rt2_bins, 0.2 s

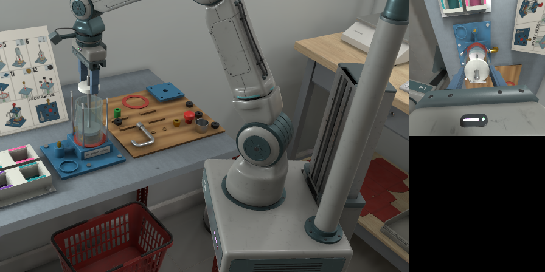R 485 -280 1075, 0 0 -100, 47 -88 0, 57. Base. Camera 406 967 1750, -17 -82 -55, -99 13 12

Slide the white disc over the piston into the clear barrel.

0 128 128 108 128 128 128 129 128 128 128
